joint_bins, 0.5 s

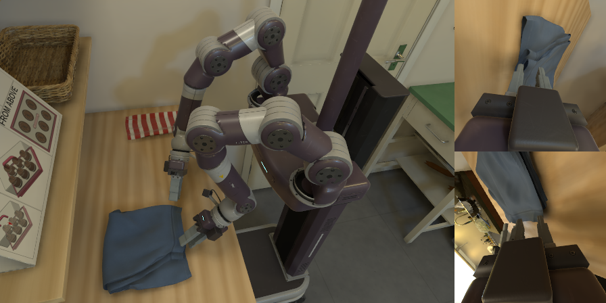R joints -6 18 84 64 104 40 -73, 411 -13 908, 26 66 -71, -25 -66 -71, 29. L joints -19 55 38 119 19 -77 102, 394 149 891, 74 8 -67, 66 5 75, 29. Torso joints 816. Base. Camera 450 596 1755, -22 -66 -72, -97 25 7

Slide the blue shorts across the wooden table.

135 117 128 139 121 129 129 80 122 123 132 135 132 124 133 78 128 128 128 128
